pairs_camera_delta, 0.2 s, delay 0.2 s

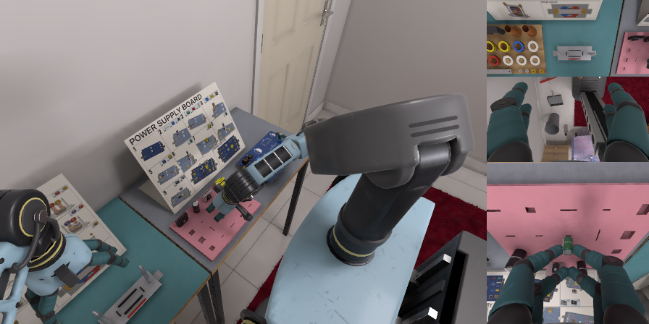R -81 154 890, -35 43 83, -60 58 -55, 10, tips 19 -13 130, 19 13 131, -19 6 128, -19 -5 128. L -278 214 471, -1 68 73, 61 -57 54, 112, tips 19 66 131, 19 -66 131, -19 -66 131, -19 66 131. Base. Camera 814, 2 -68 -73

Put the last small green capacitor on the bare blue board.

R: position x=+0 y=-6 z=-5 rotation rx=+0.1 ry=+0.0 rz=+0.0 grip=-10 thumb thumb_x=+0 thumb_y=+9 thumb_z=-4 index index_x=+0 index_y=-17 index_z=-7 middle middle_x=+0 middle_y=-8 middle_z=-4 ring ring_x=+0 ring_y=+9 ring_z=-4 | L: position x=+0 y=+0 z=+0 | base forward=+0 left=+0 turn_left=+0.0
